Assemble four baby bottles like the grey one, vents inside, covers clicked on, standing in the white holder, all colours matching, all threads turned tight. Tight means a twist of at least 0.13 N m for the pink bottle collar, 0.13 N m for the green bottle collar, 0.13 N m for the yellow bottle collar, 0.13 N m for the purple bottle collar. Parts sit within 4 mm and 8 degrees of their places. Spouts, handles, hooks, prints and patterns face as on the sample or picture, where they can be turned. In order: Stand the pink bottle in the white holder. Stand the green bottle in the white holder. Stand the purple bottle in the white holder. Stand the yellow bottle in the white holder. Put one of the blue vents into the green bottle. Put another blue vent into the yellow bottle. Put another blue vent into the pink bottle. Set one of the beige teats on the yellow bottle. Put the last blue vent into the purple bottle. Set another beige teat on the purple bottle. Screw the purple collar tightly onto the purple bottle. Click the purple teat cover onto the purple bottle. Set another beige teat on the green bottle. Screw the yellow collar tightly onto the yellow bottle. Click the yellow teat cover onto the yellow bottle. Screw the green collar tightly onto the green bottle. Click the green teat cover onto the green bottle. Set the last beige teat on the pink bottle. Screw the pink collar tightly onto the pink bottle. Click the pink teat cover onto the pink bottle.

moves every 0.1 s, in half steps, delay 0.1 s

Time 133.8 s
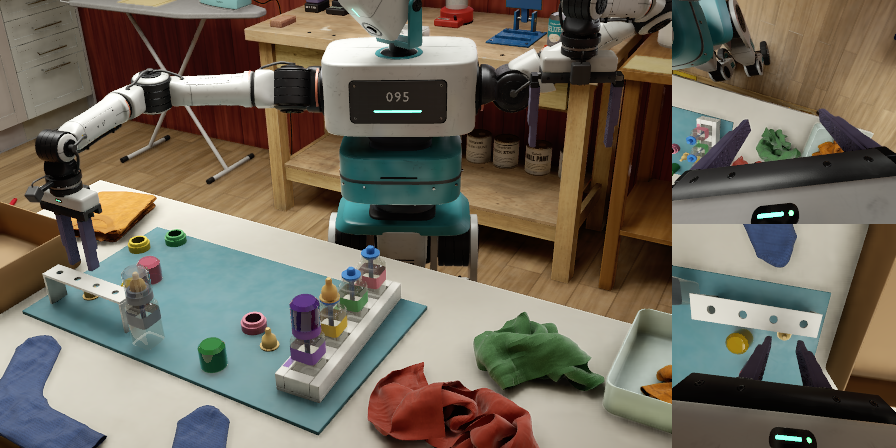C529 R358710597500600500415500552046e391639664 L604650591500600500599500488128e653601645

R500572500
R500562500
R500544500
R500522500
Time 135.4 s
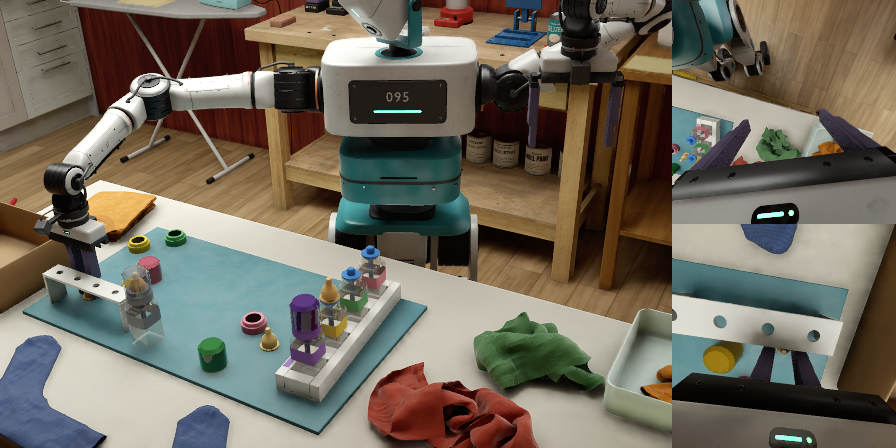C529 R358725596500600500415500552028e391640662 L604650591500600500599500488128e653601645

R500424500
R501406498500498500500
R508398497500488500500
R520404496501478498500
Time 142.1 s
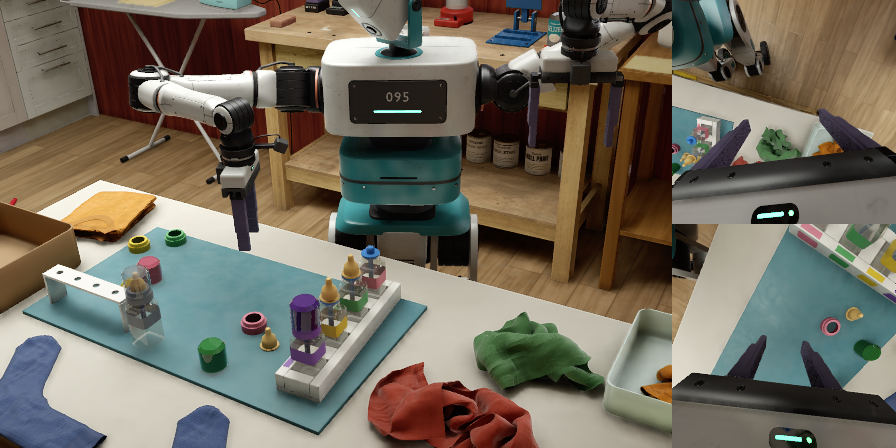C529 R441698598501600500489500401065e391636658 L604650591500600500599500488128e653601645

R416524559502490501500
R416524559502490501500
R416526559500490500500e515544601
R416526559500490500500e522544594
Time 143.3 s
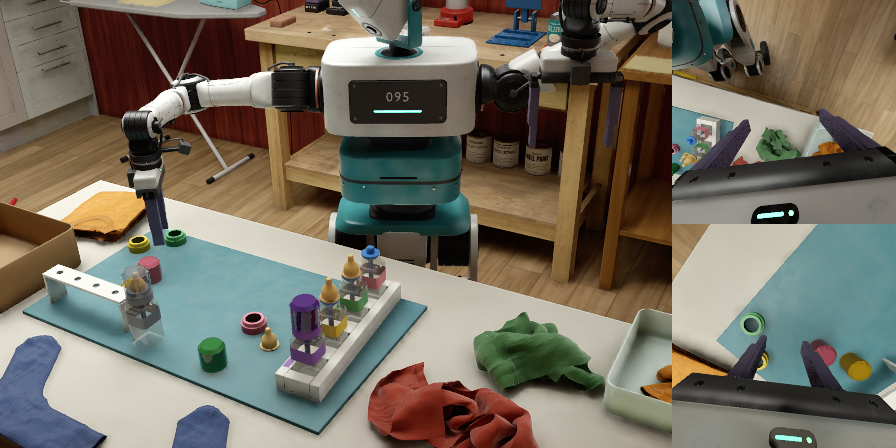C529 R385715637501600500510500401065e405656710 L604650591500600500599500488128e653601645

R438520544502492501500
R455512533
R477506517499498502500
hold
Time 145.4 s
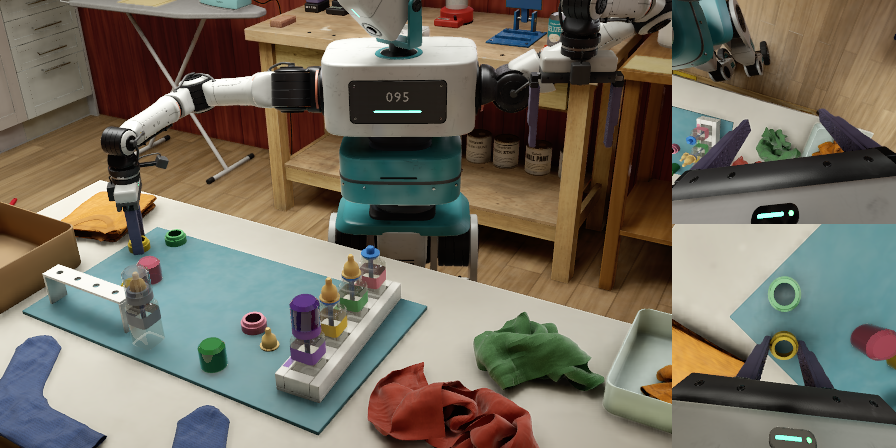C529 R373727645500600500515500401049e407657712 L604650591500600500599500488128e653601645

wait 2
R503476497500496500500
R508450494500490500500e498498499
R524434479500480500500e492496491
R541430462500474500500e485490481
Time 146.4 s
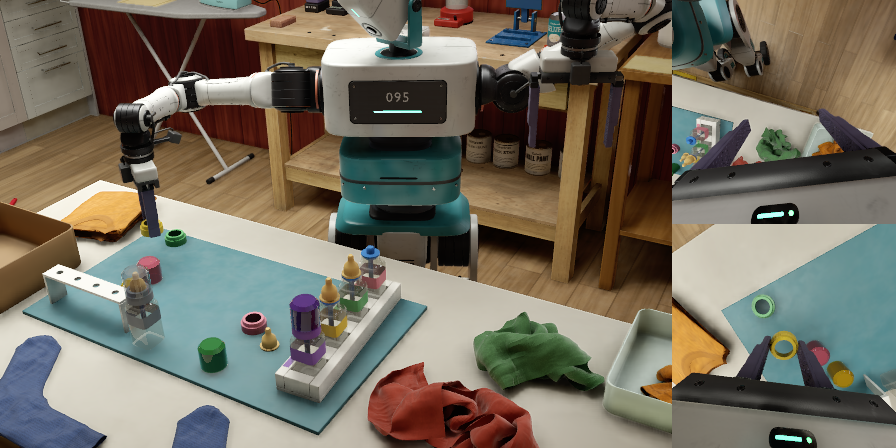C529 R388709631499600500543501410049e402654706 L604650591500600500599500488128e653601645

R580480427498470499500e469480433
R580478427498468499500
R579478425498468499500
R580480427500468497500
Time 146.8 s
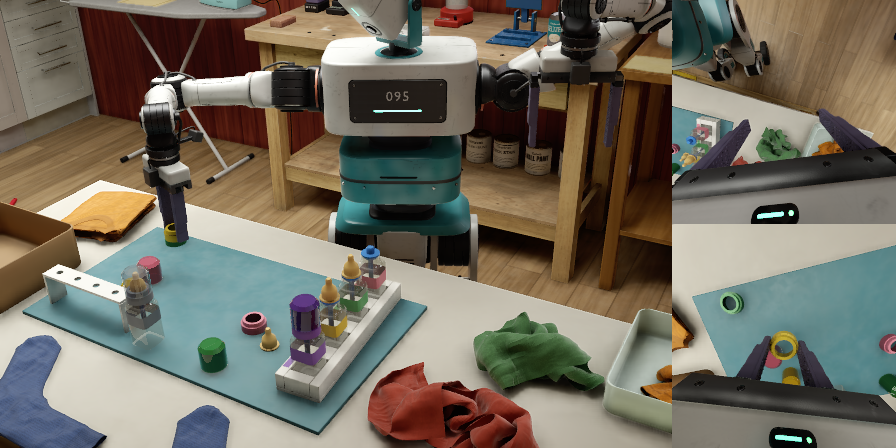C529 R405704615499600500563501422049e395649691 L604650591500600500599500488128e653600645

R580478427500470497500
R579478425498470499500
R577478427498468499500
R579478425498468499500
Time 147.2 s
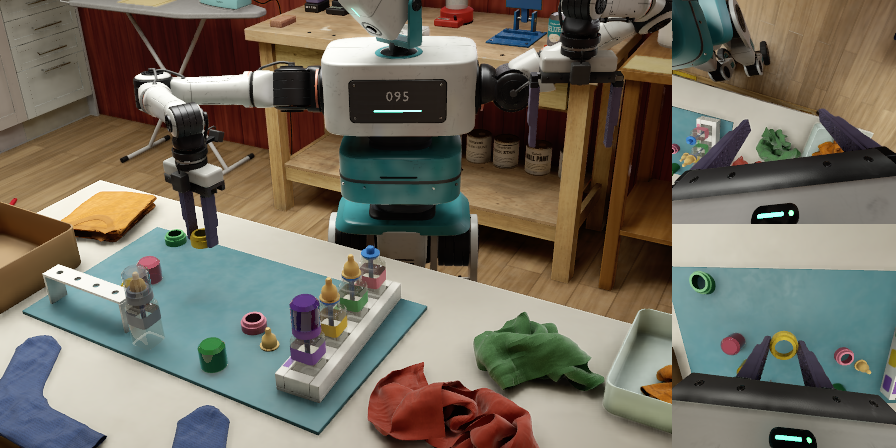C529 R423699599500600500580501439049e391640669 L604650591500600500599500488128e653601645

R580478427498468499500
R580478427500470500500e527460396
R577478427498470499500e537460400
R577476427498468499500
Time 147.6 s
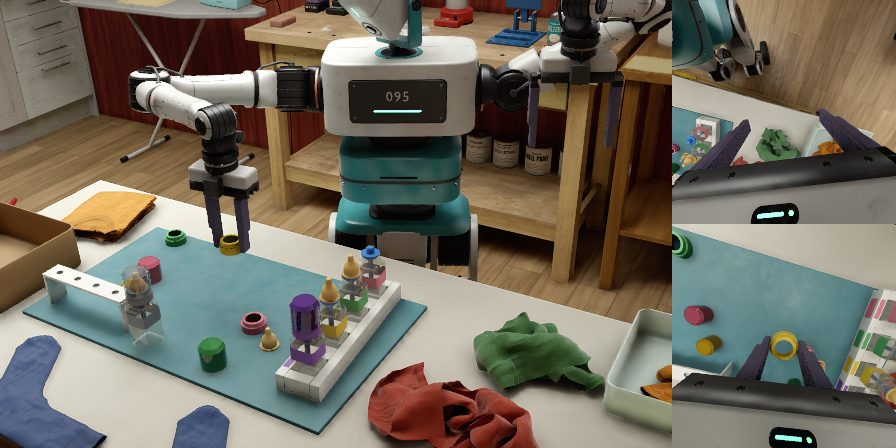C529 R440694583500600501592501460049e395632645 L604650591500600500599500488128e653601645

R579478425498468499500
R579478425498468499500
R580478427498468499500
R580478427497470500500
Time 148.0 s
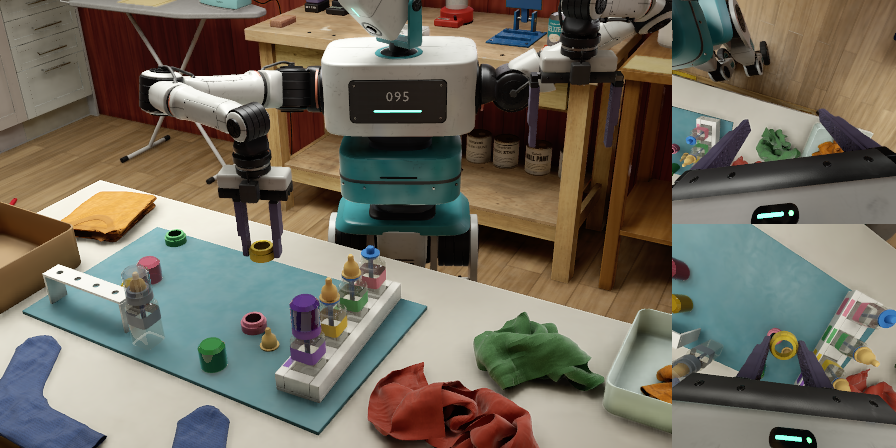C529 R458689566500600501599500484049e406626624 L604650591500600500599500488128e653601645

R577478427497470500500
R577478427497468500500e582484434
R577480427498468499500e588484439
R575482430498472499500
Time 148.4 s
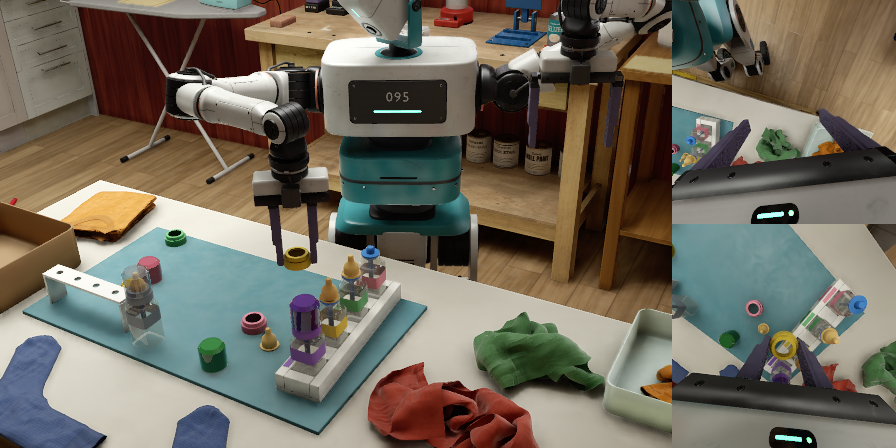C529 R475685550500600501600500508049e423622608 L604650591500600500599500488128e653601645

R559490442497476500500
R541500459497482500500
R520504477
hold
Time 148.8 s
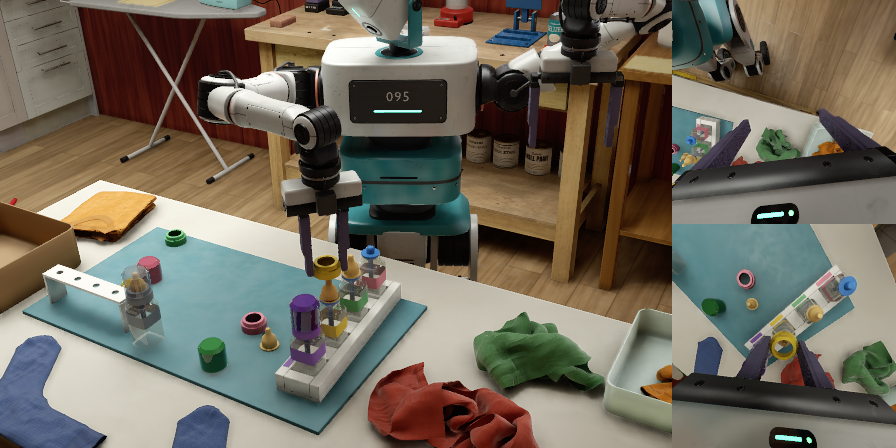C529 R487683540500600501597500524049e440622598 L604650591500600500599500488128e653601645

hold
hold
R500520500
R500540500
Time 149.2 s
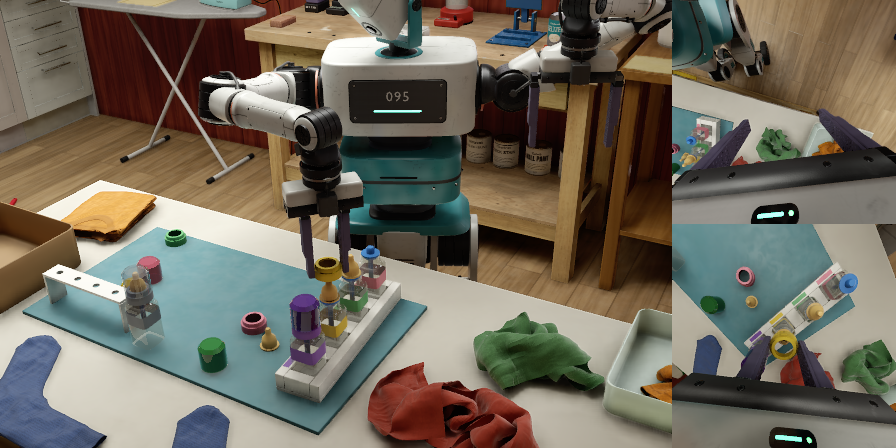C529 R487685539500600500597500523049e440623598 L604650591500600500599500488128e653601645

R498550499
R498548499500498500500
R499538502
R500528500
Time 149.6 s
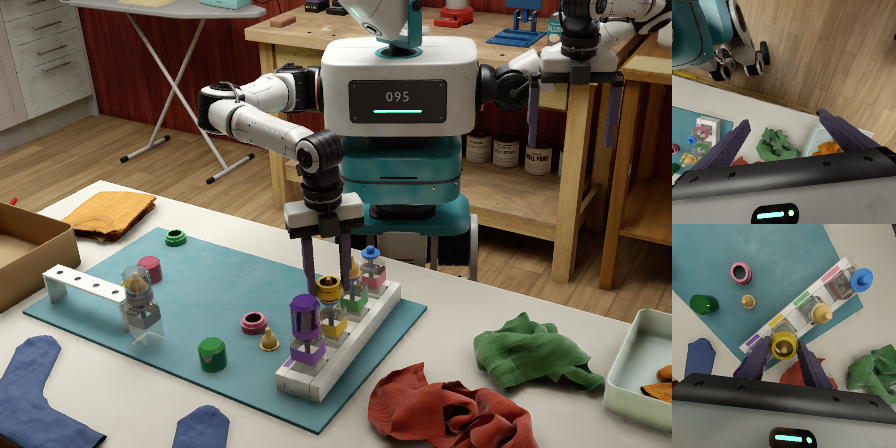C529 R487694539500600500597500524049e439627597 L604650591500600500599500488128e653601645

R500522500
R500518500
R500510500
R500504500
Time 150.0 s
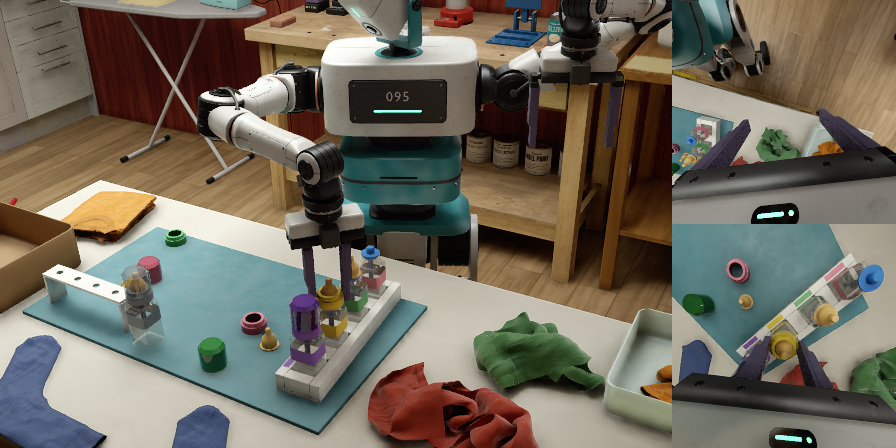C529 R487698539500600500597500524049e439629597 L604650591500600500599500488128e653601645

hold
hold
R500504500500544500500
R500504500500588500500
R500504500500604500500
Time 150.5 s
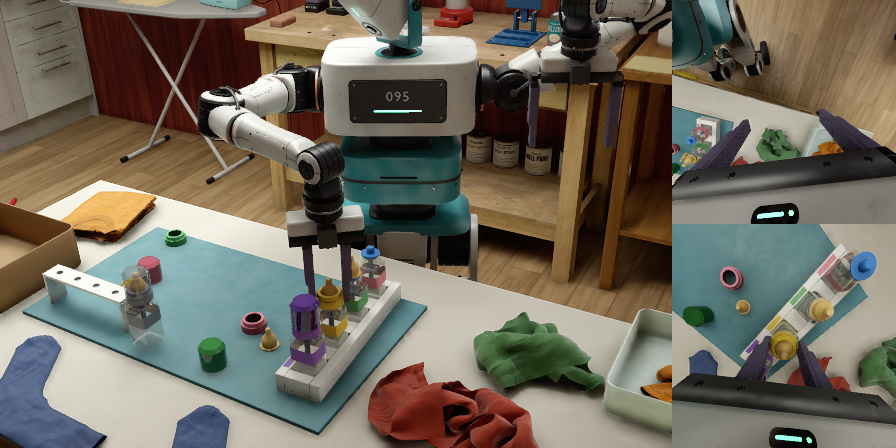C529 R487698539500600500600500502049e439629597 L604650591500600500599500488128e653601645

R500504500500606500500e500490503
R500504500500606500500
R500504500500606500500
R497504500500606500500
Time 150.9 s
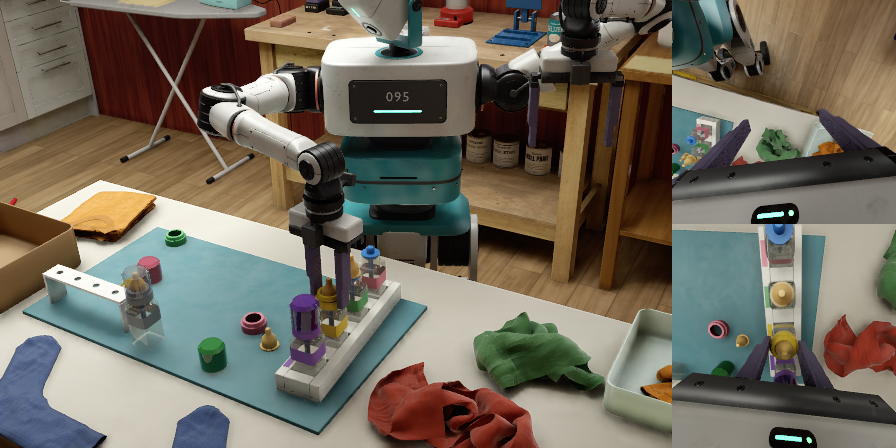C529 R487698539500600500572500431049e439627597 L604650591500600500599500488128e653601645

R497504500500606500500
R499504502500606500500e504484501
R500504500500606500500
R499504502500606500500
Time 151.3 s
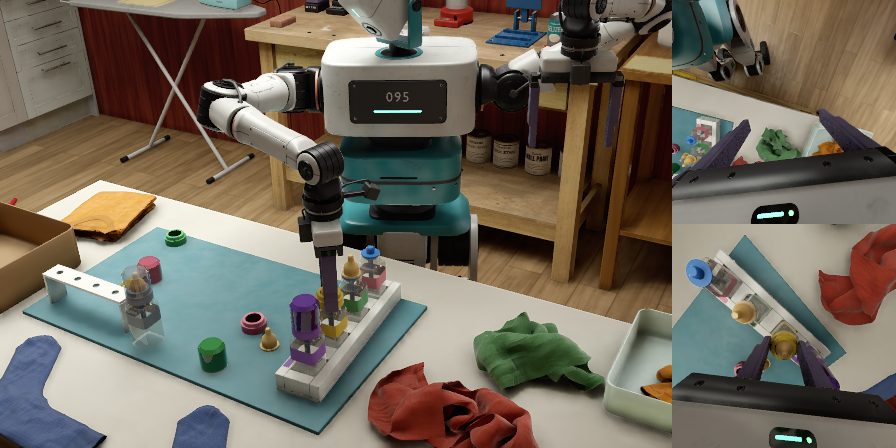C529 R487698539500600500501500400049e440625597 L604650591500600500599500488128e653601645

R499504502500606500500
R499504502500606500500
R500504500502606501500
R500504500502604501500
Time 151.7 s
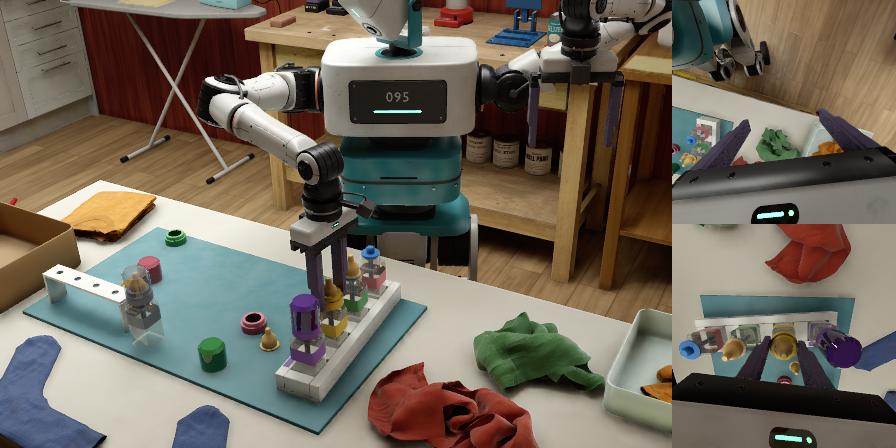C529 R487699539500600499430500429049e440623598 L604650591500600500599500488128e653601645

R499504502500604500500
R499504502500606500500e506484502
R499504502500606500500
R499504502502606501500
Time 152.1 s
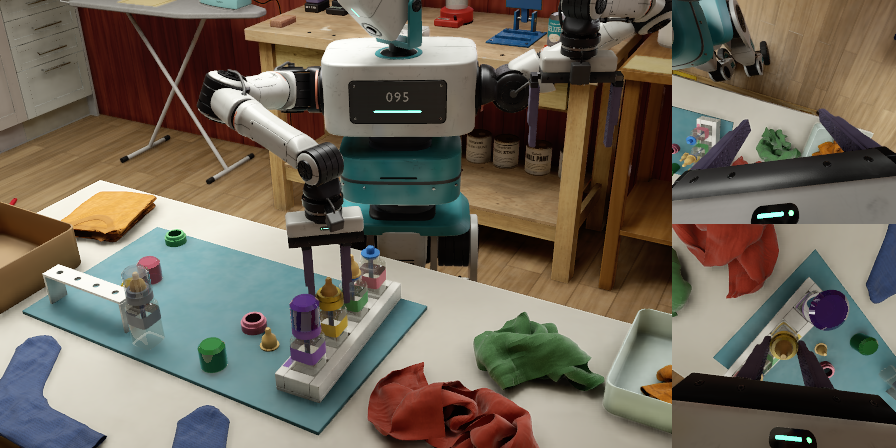C529 R487699539500600499400500510049e441620598 L604650591500600500599500488128e653601645

R499504502502606501500
R499502502500606500500
R500502503500606500500
R502502501502606501500
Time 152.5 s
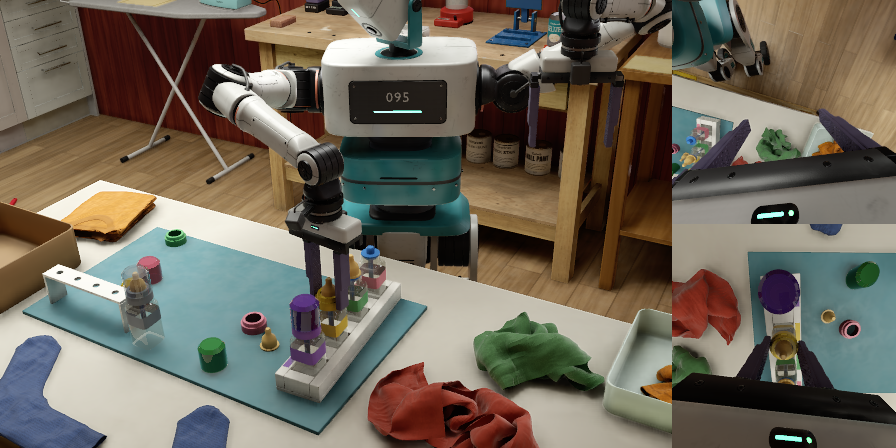C529 R487699539500600499430501571049e442618598 L604650591500600500599500488128e653601645

R500502500503604500500e516482500
R500502500501604498500
R500502500500604500500
R502502501500604500500
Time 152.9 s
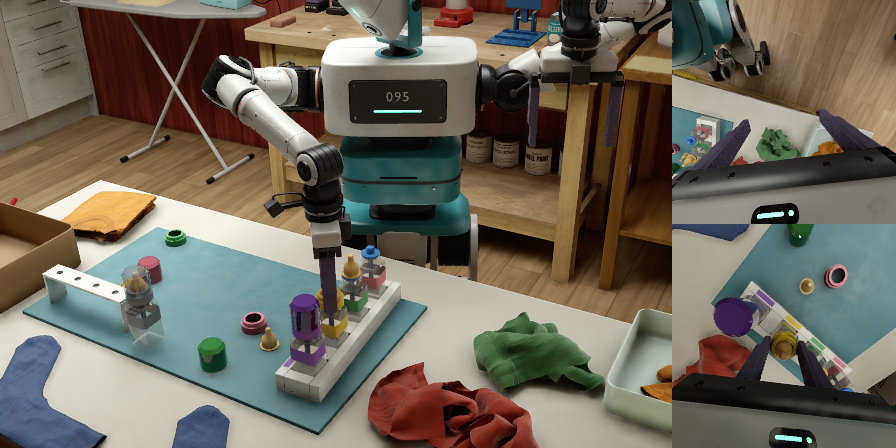C529 R487699539500600500511500599049e445614599 L604650591500600500599500488128e653601645

R500502500500596500511
R500502500500560500500
R500502500500522500500
hold
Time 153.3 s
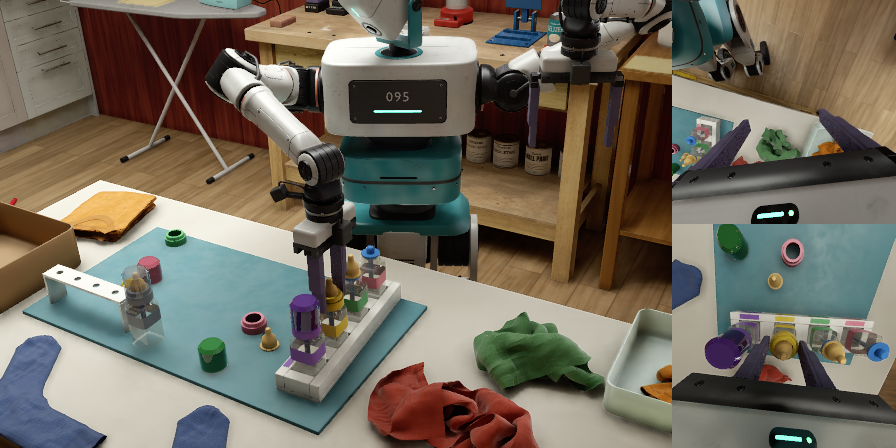C529 R487699539500600500555500584061e447612599 L604650591500600500599500488128e653601645

R500500500500492500500
R500500500500454500500
R500500500500412500500
R498500499500394500500
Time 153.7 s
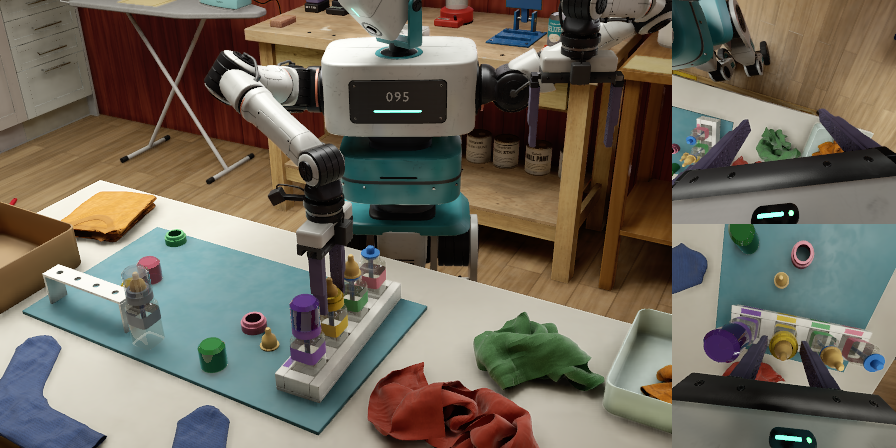C529 R487699539500600500534500594060e446612599 L604650591500600500599500488128e653601645

R498500499500392500500
R500500500500392500500
R500500500500390500500
R500500500500390500500
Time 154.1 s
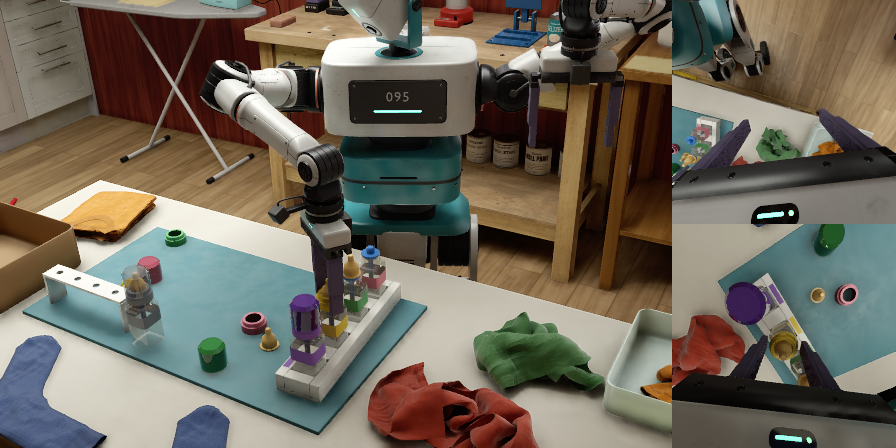C529 R487699539500600500454500589060e443616598 L604650591500600500599500488128e653601645

R500500500500392500500e497510497
R500500500500392500500
R500500500500390500500
R500500500500390500500
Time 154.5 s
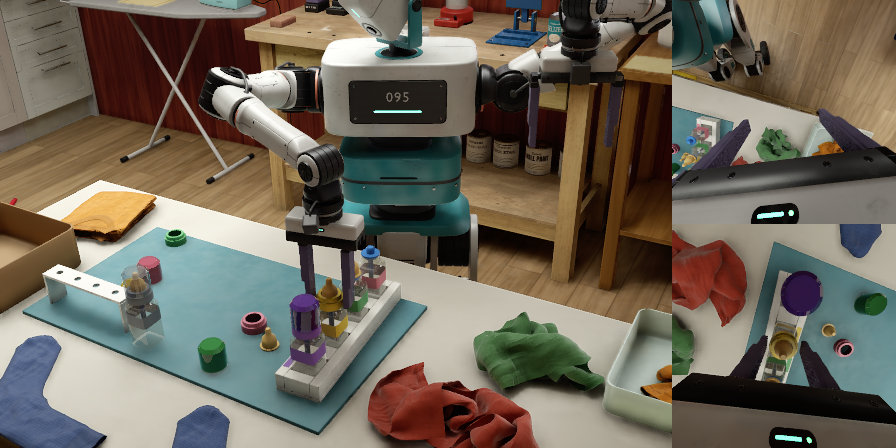C529 R487699539500600500404500526060e442619598 L604650591500600500599500488128e653601645

R500500500500392500500
R500500500500392500500
R500500500500390500500
R500502500500390500500e498506499
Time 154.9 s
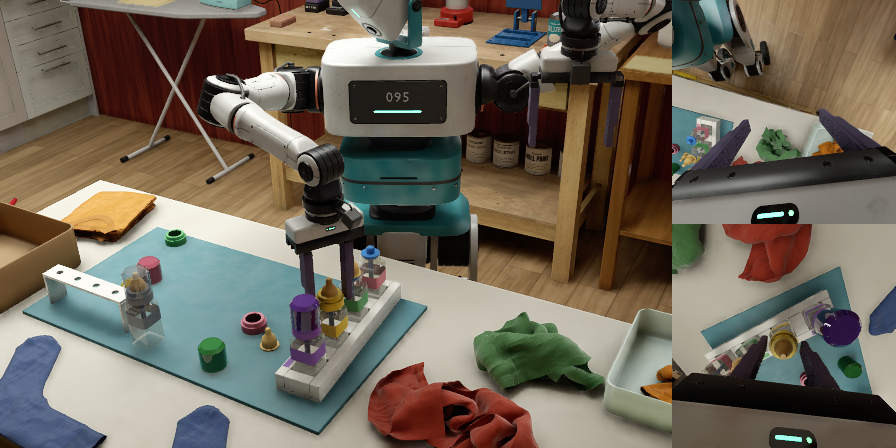C529 R487699539500600500415500447060e441623597 L604650591500600500599500488128e653601645

R500500500500390500500
R502500501500392500500
R500500500500392500500
R500500500500390500500
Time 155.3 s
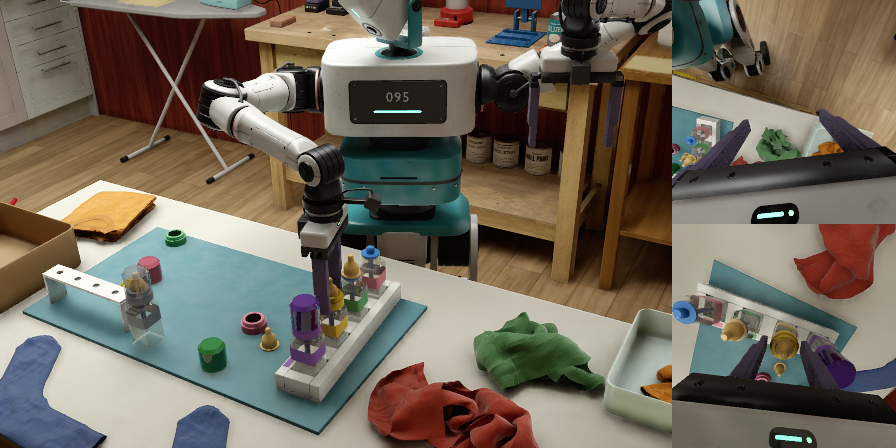C529 R487699539500600500482500402060e440625597 L604650591500600500599500488128e653601645

R500500500500390500500
R500500500500392500500
R500500500500392500500
R498500499500390500500e501502498
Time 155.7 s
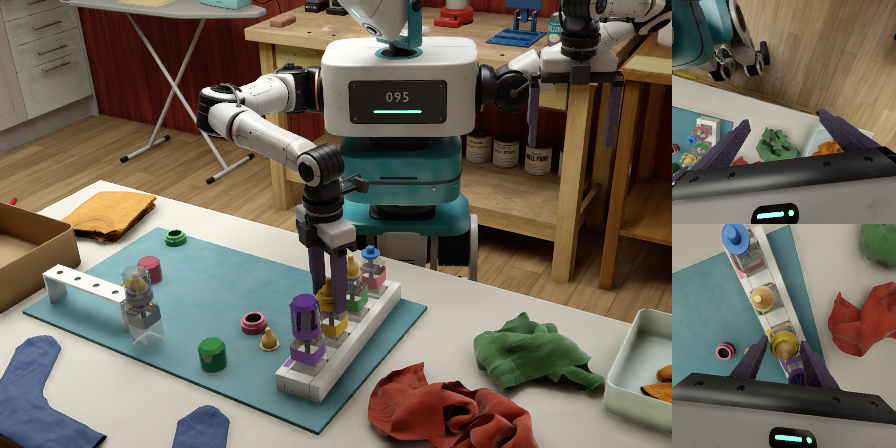C529 R487699539500600500560500420060e439627597 L604650591500600500599500488128e653601645

R500500500502390501500
R500500500502392501500
R500500500500400500500
R500502500500436500500
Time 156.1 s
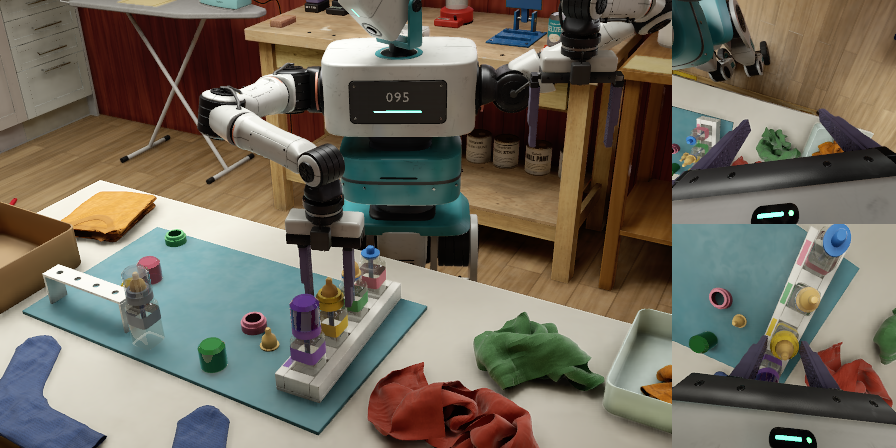C529 R487699539500600500600500498060e439629597 L604650591500600500599500488128e653601645

hold
hold
R500498500500500500485
hold
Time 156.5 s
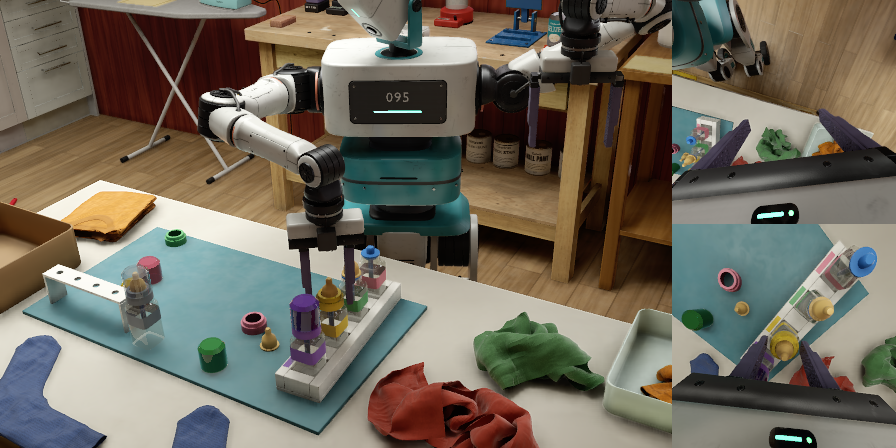C529 R487699539500600500600500508060e439630596 L604650591500600500599500488128e653601645

R500500500
hold
hold
hold
R500500500500508500500
